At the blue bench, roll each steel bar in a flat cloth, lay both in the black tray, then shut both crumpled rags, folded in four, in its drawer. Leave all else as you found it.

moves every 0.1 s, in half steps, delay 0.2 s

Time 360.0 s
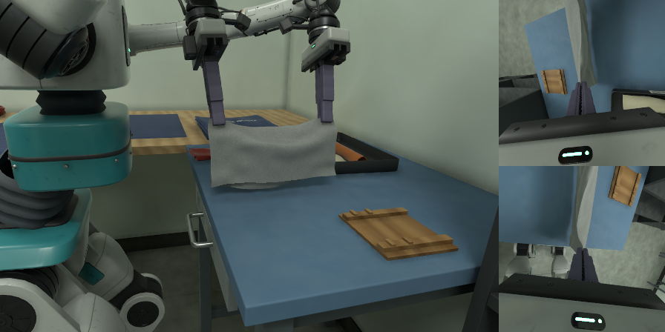C518 R484534402517593466525463411002e486440359 L540535418503593462476537589002e474487480

L502500499
R501500502
hold
hold
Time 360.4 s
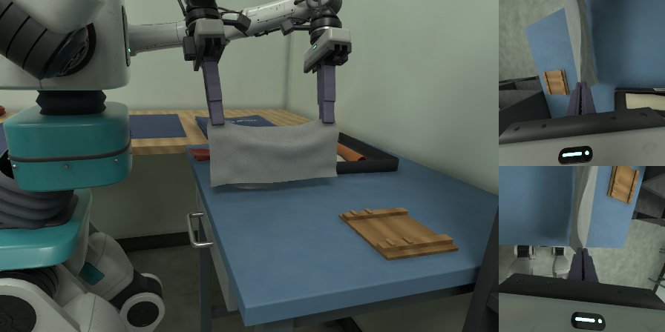C518 R484534402517593466524463410002e486439359 L540535417503592462477538590002e474487479

hold
hold
hold
hold
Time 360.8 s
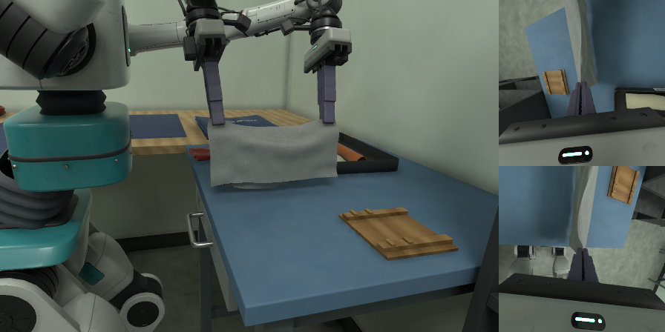C518 R484534402517593466524463410002e486440359 L540535417503592462477538590002e474487479

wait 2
R496506512 L496506512
R494514523 L494514523
R491520533 L492518534
R490520538 L490520538
R489520544 L489520544501500502500
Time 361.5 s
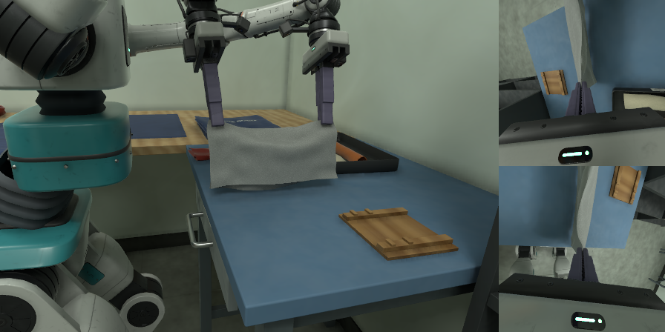C518 R483537407517592466524462410002e487441364 L539537422503592462477538590002e473488484

R486520548503500501500 L488520547
R486520548506500501500 L488520549504502502500
R488522547507500503500 L486522548507502503500
R487524542507500503500 L487524542507500503500
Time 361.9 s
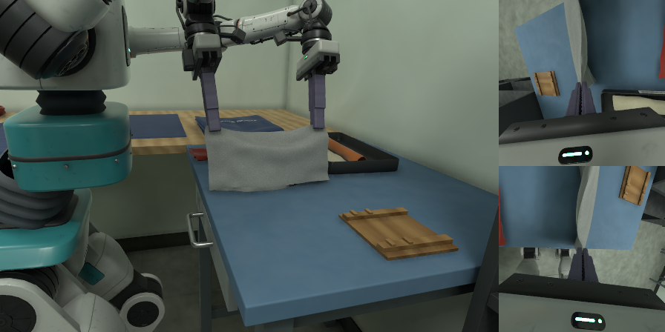C518 R481541415516593466524463410002e486444374 L537541430502593462477537590002e471491493

R490526538506500501500 L491528537506500501500
R492528534506500501500 L492528534506500501500
R493528529506502501500 L491528530506500501500
R493524526506502501500 L493524526506500501500
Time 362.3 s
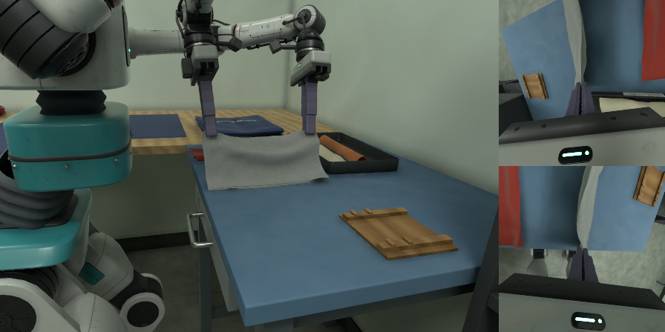C518 R478546424515594470524467409002e486447382 L535546439501594467477533592002e469493498

R495518521506500501500 L495518518
R497510509 L498508511
hold
L500500500
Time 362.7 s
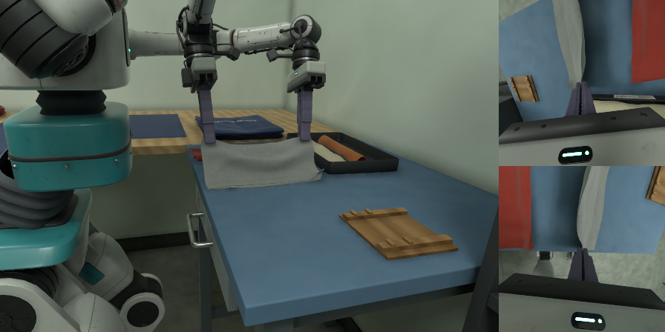C518 R477551429514595473524471408002e487450385 L533551444501595469476530592002e467495501

hold
R501500502 L500502500
R497510509 L498510508503500501500
R495520518503500501500 L495520518
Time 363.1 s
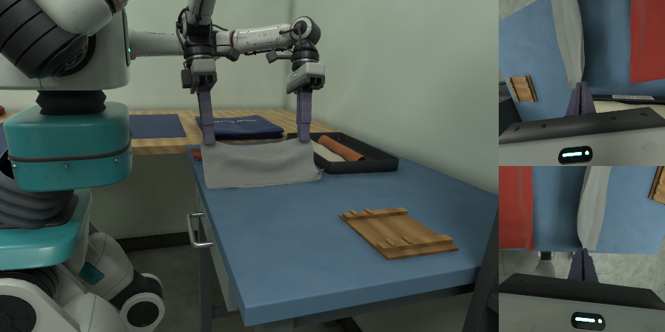C518 R477551429514595474524471407002e487450385 L533551444501595469476530592002e467495501

R493528526506500501500 L493528526504500502500
R491530530506500501500 L494532531506500501500e491506516
R491532530506500501500 L492532532506500501500e491504516
R491530533506500501500e503528522 L492530532506502501500
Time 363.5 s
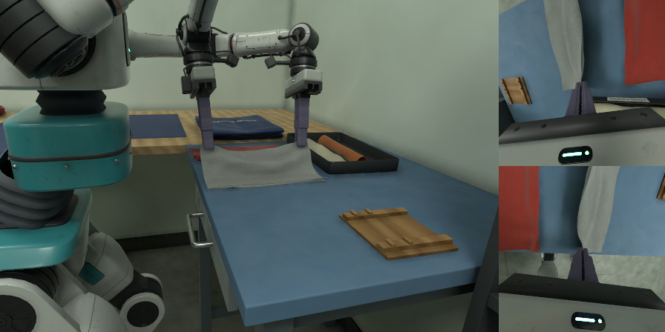C518 R476556434513596476524473407002e487453389 L532557449500596472476527593002e466496504

R491528530506500501500e512536518 L491528530506502501500
R493526529506500501500e518540517 L493526529504500502500
R493526529506500501500e518546517 L493526529504500502500
R493524529e516544513 L493524529
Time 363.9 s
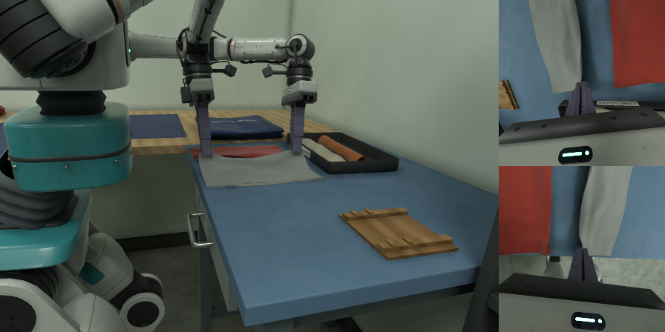C518 R474563441512597479525477406002e489460394 L530563456499597476476523594002e464498507

R492520524504500499500e511536512 L492520524503500501500
R495514518e507526510 L495514518
R499508510 L498508508503500501500
L499502503
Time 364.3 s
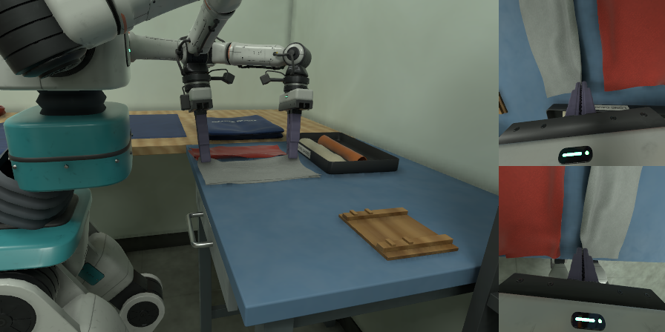C518 R473567446512597481525479405002e491469397 L529567461498597477476522595002e463500509

hold
hold
R500498500500500500510 L501500502500500500510
R498498501500500500505 L501500502499500498505
R498498501500500500510 L498498501500500500510
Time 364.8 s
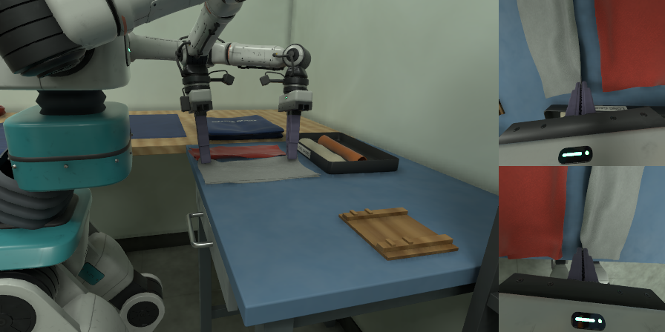C518 R473567447512598482525479405002e491469397 L529568462498598478476521595002e463500509

L498498501
R501498502500500500507 L500496500500500500508
R501496502 L500496500
R498494501500500500514 L501494502500500500521
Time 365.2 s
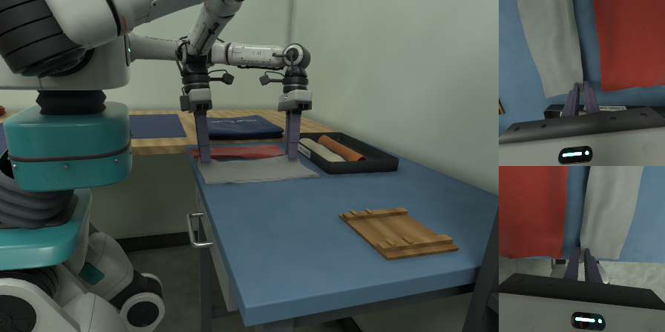C518 R472567447512597482525479405012e491469397 L529567462498598478476521595005e463500509

R498490501 L500492500
R500486500 L500486500500500500505
R502478496501496502500 L499476506503496501500
R502466489504490502504 L498466511504490502500
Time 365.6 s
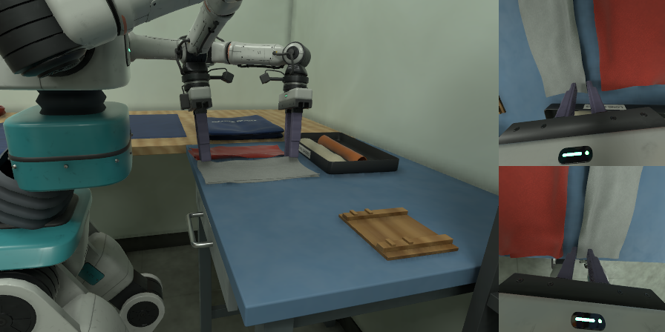C518 R472565447512598482525479405026e491468397 L529565462498597478476521595029e462499510

R504454481507486503500 L497454514506484501500
R504448478507482503500 L496448515507482503503
R504452481507482503500 L496452515507482503500
R503462483504486502500 L498462511506486501500
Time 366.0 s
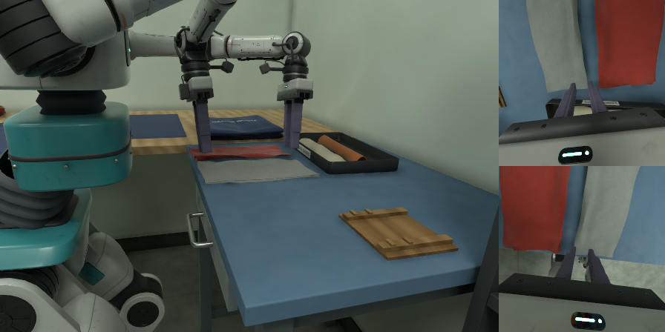C518 R473557444512598486533483407030e494462388 L529557464499598481468518593032e462493511

R502478489501492502500 L500478507503492501500
hold
hold
hold
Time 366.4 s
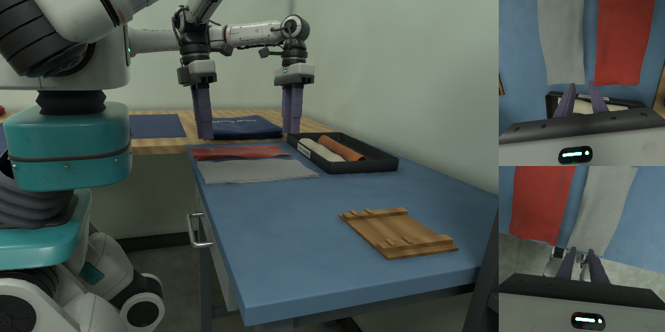C518 R474550441512599491541486410030e495459383 L528551467500599484459515590032e461490511

B497500501
B488500502
B474500504
B461500506
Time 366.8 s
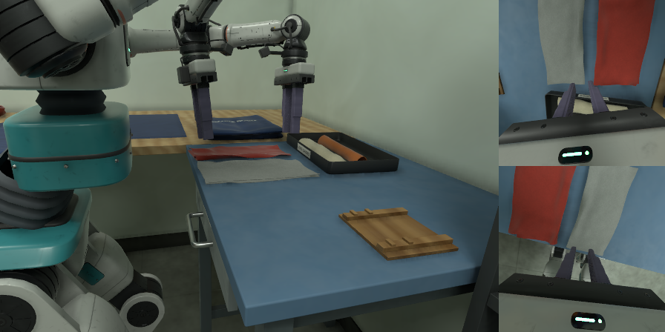C518 R473550441512599490541486410030e493460383 L527551467500599484459514590032e459490510

B451500508
B444499510
B439499511
B437499511
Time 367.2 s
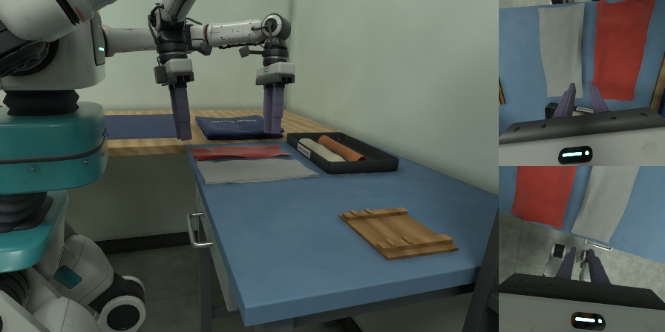C518 R455550437512599490543486411030e475460379 L509551463500599484458515589032e438490505

B439500510
B444500509
B452500508
B463499506
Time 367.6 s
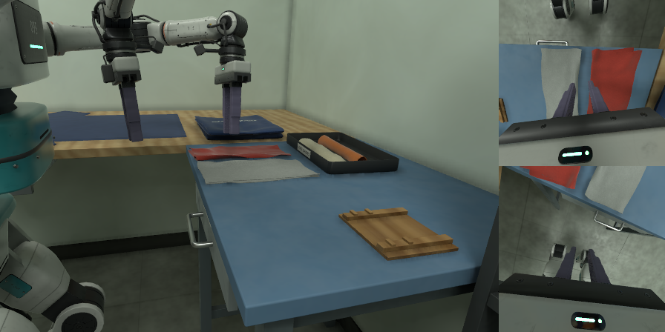C518 R428550430513599491546486412030e450460372 L481551458501599484455515588032e409490498

B475500504
B488500502
L501502502
hold
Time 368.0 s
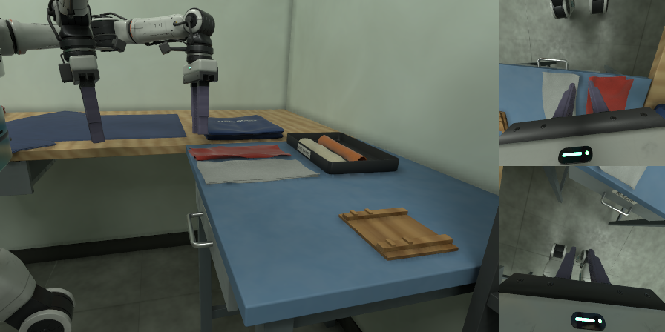C518 R414550426513599491547486413030e439459369 L466550454501599484453515587032e397490494

hold
hold
hold
hold
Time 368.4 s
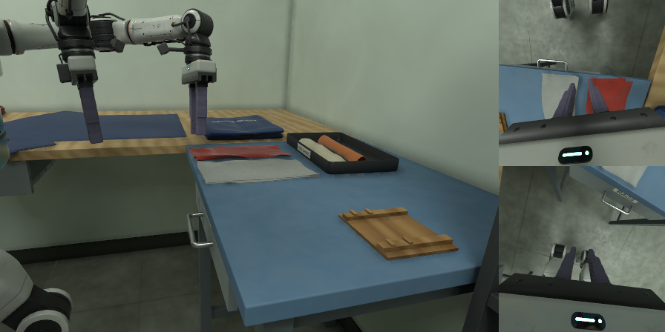C518 R414550426513599491547486413030e440460369 L467551455501599484453515587032e397490494

R509506496500492500500 L498498504500494500500
R520510494500486500500 L496494508498486501503
R528514491500482500500 L496490512498482501500
R529516490499478498500 L496490512498480501500
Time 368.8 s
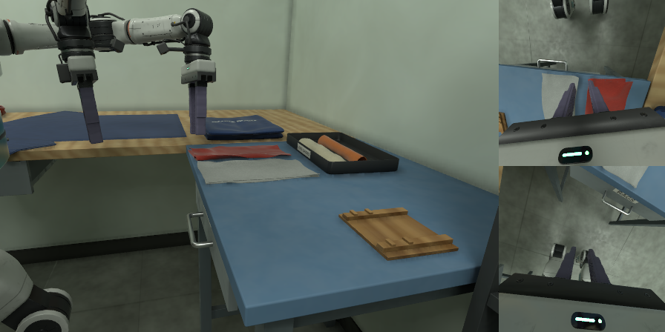C518 R415551425513599491551486415030e441460368 L466550455501599484450515586032e396490495

R533518488499474498500 L495488513499478503500
R538518489501472497500 L494488516498476504500
R540520488501470497500 L494488516497474502500
R540520488499470498500 L492488517497474502503
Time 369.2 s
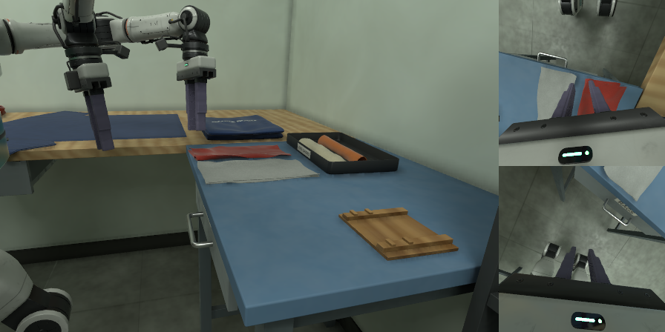C518 R422555423515599493565485425030e445463364 L465548458502599483437515577035e394489497

R540522488499470498500 L492486517498472504500
R542522486498470497500 L492488517498472504500
R542522486498470497500 L492490517497472502500
R540522488498470497500 L492490517497474502500
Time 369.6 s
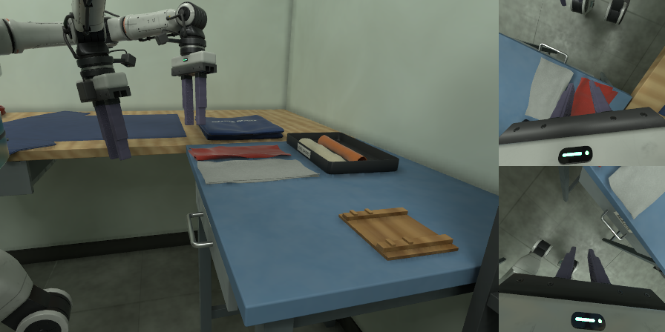C518 R431559420518598497580484442030e449466358 L464545462504598482423515562038e391488501

R537524487498472497500 L494492516498474504500
R535524488499474496500 L493494514496476505503
R537524490499474496500 L492496517496476505500
R537526490498474494500 L492498517496476505504
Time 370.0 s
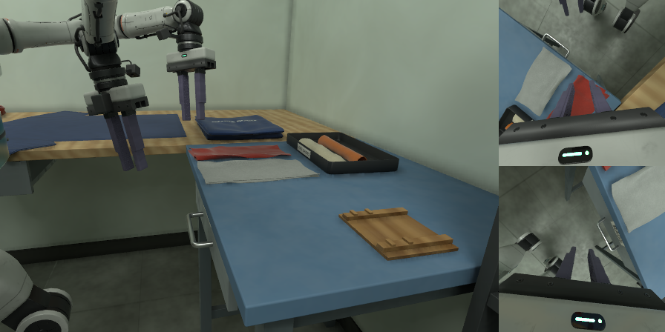C518 R440564417520598499590481461030e452469353 L462543465506598481412514545038e388487503

R538528489498474494500 L491498516496474505500
R538530489497472495500 L491498518496474505500
R538532489496472493500 L491498518496474505500
R538534489497474492500 L492498517496472505500
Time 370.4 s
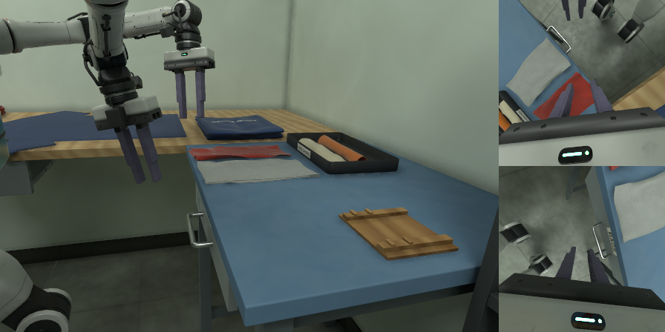C518 R449571415524597503596476483030e454473349 L460542470506597478404511524042e385487506

R538534489497474492500 L491498518497472507500
R538532489497474492497e505508489 L491498518497474507503
R534530489497476492500 L492500517496476505500
R530528492496478493500 L493500514496478505504
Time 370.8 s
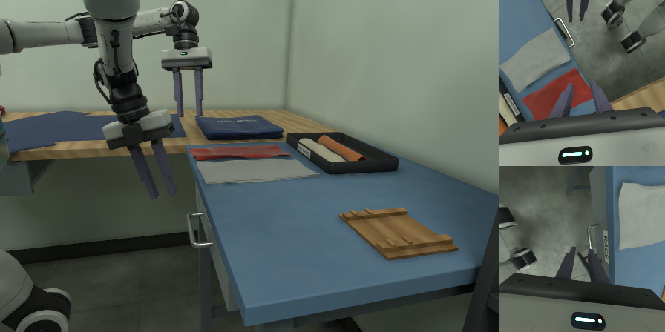C518 R456578412528596505596472501030e455476346 L458542473506597477400508506042e382487508

R529526493497480495500 L492500513496480505500
R526524492498482494500 L495498513498482504500
R520518494499486496500 L495498511498486504500
R516514494498488497500 L496500508498490504500
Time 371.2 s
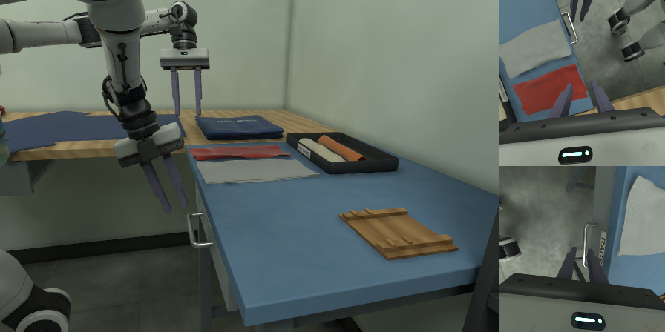C518 R463584410532595508593468517027e456479344 L457542476507597476401504489046e380488509

R509508499 L498500504498494501500
hold
hold
hold
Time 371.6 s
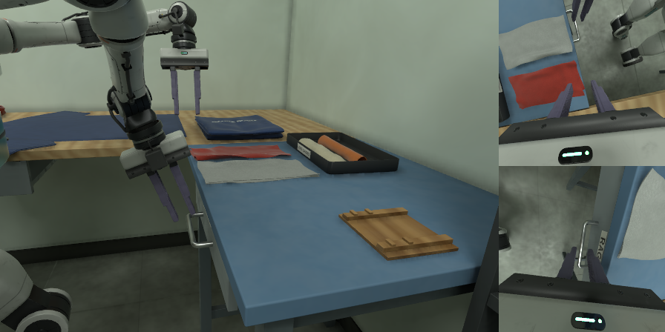C518 R465587410533594509591466524027e457480344 L456542478507597475402502482046e379488510

R503508501 L501500502500498500500
R508520502 L499500503501496502500
R511528502500498500500e506532501 L498500504501494502500
R509532503e508544494 L499500503498494501500
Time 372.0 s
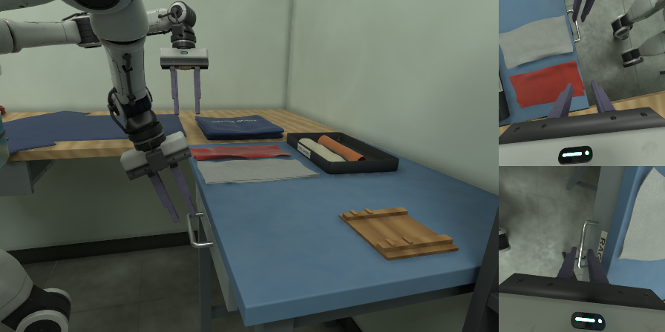C518 R466588410533594509591466524027e457481344 L456542478507597475402502481046e379488510

R512532504 L499500503498494501500
R512530504500498500500 L499500503499494503503
R509526503 L499500503501494502500
R507520503 L499500503500496500500
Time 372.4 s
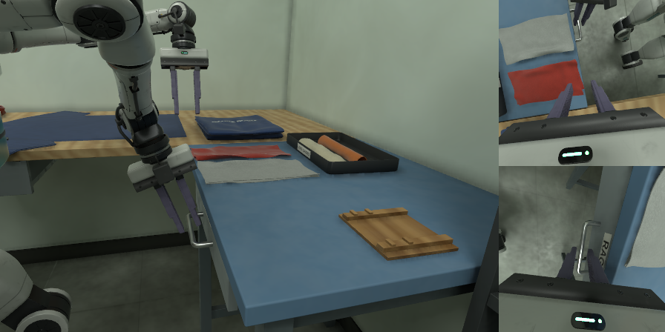C518 R469595411533594509591466525027e458488344 L456542479507597475403500476046e379487510

R504510502
hold
hold
hold
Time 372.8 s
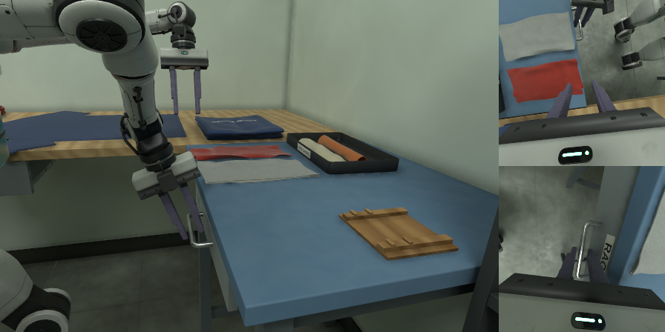C518 R470598411533594509590466526027e458490345 L456542479507597475403500475049e378487510

hold
hold
R500500500499500498473
hold
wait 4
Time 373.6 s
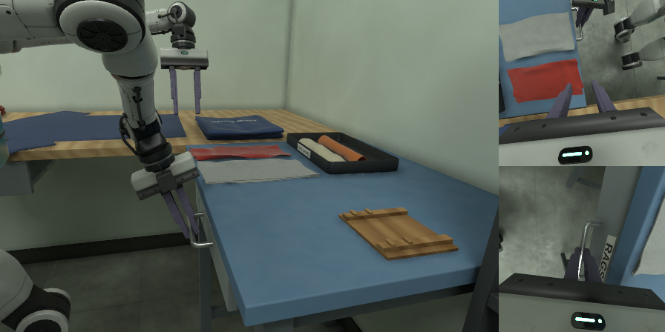C518 R469598411533594509590466526012e458490345 L456542479507597475403500475049e378487510

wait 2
R494498499499500503500
R485498496
R476498492499500506500
R467498491498500508500
R467498491497500509500
R467498491497500509500
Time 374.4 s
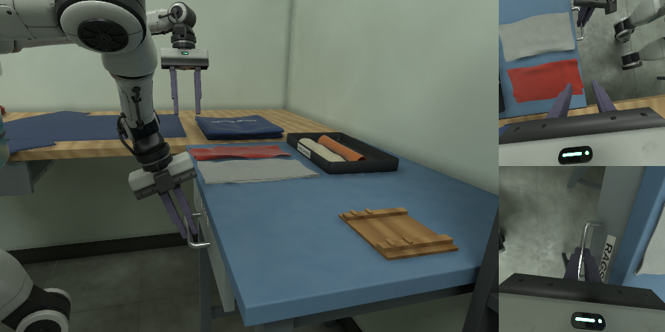C518 R466598410531595508591468526012e458490345 L456542479507597475403500475049e378487510

R473500492498500508500
R478500493499500506500
R487500495
R493500497
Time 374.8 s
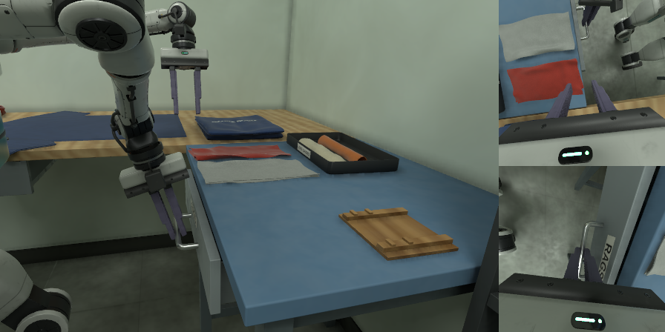C518 R461598409526596507593473526012e458490344 L456542479507597475403500475049e378487510

hold
hold
R485500496499500506500
R473500492497500509500
R461500488496500512500
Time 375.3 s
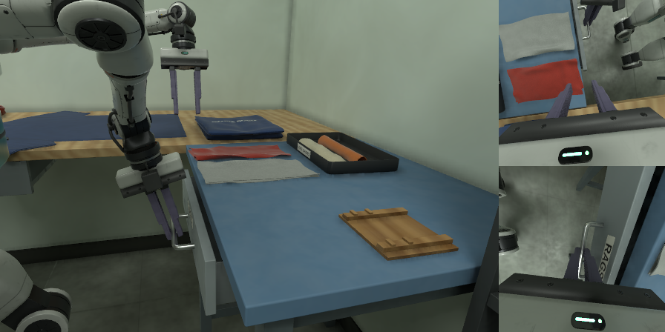C518 R459598408525597507593474526012e458490344 L456542479507597475403500475049e378487510

R458500487496500512500
R454500485496500512500
R451500485497500514500e498496501
R451500485497500514500e499496498 Le502494499
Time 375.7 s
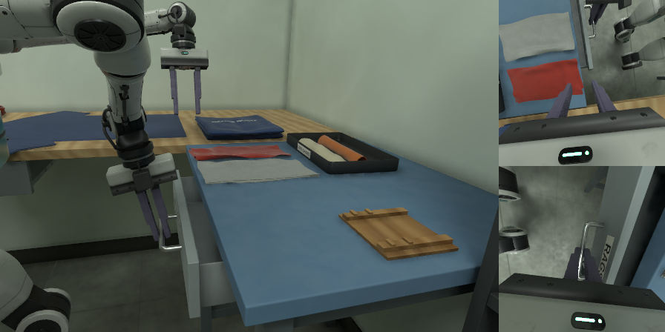C518 R451598406518598505595482527012e458490343 L456542479507597475403500475049e378487510

R454500485496500512500
R457502486495500511500
R454502485497500509500
R453502484497500509500
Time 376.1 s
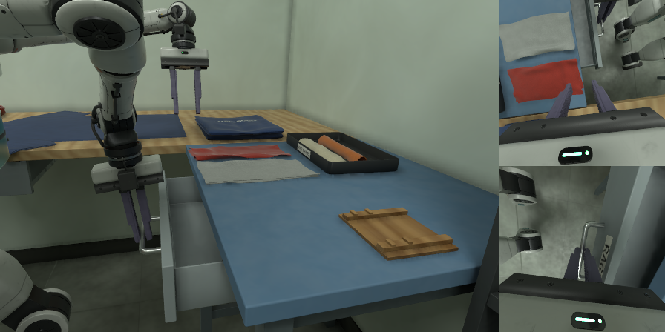C518 R442598403510599503596489527012e458490343 L456542479507597475403501475049e378487510

R451502485496500512500
R456502484495500511500
R457502486497500509500
R465502487497500507500
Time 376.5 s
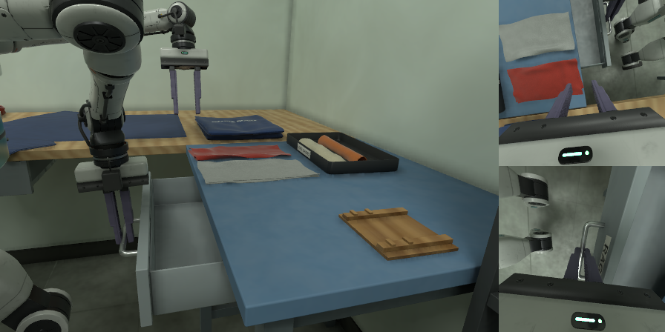C518 R433598401504600501596496527012e459491343 L456542479507597475403500475049e378487510

R473502489497500507500
R484502491
R492502496
hold
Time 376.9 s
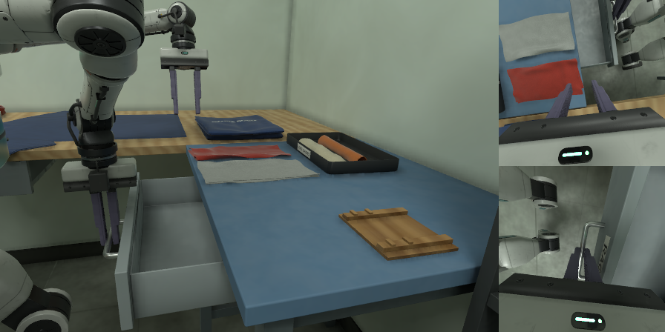C518 R427598399501600501596499527012e459492343 L456542479507597475403500475049e378487510

R498502497
hold
R492502496
R486502493
R480502492498500504500
R480502492
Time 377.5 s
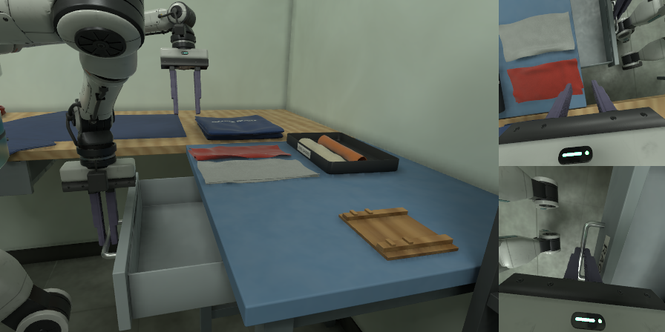C518 R426598399501600500596499527012e459492343 L456542479507597475403500475049e378487510

R477502491497500507500
R474502491e499502506
R472502490499500506500e499500506
R474502491499500506500
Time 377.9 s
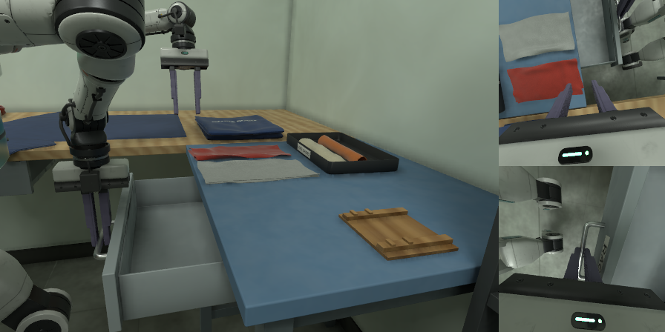C518 R422598398498600500596502527012e458492344 L456542479507597475403500475049e378487510

R474502491
R474502491496500505500
R476502492
R480502492498500504500
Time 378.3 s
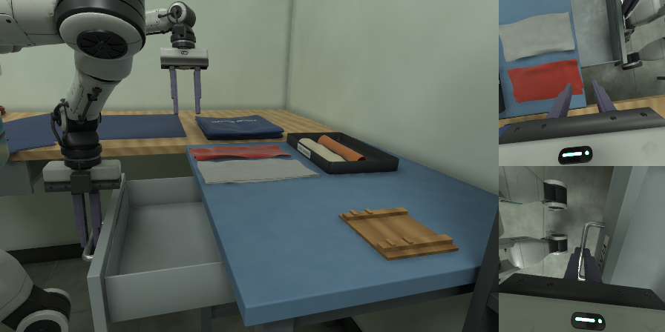C518 R417598397497600500596503527012e458493345 L456542479507597475403500475049e378487510

R484502494499500506500
R487502495
R491502497
hold
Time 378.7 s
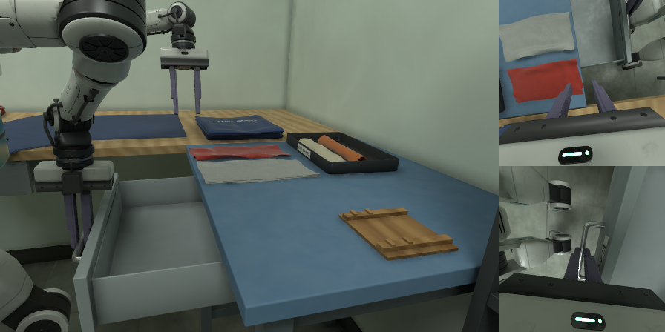C518 R414598396494600499596506527012e458493345 L456542479507597475403500475049e378487510

hold
hold
R493500497
R491500497500500500500
R488500496
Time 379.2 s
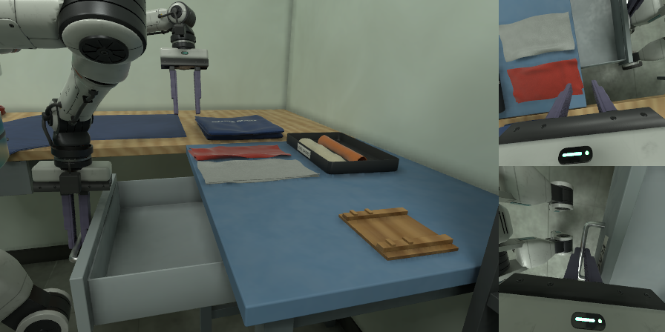C518 R413598395494600499596506527012e458494345 L456542479507597475403500475049e378487510

R488500496499500498500
R488500496
R491500497
hold
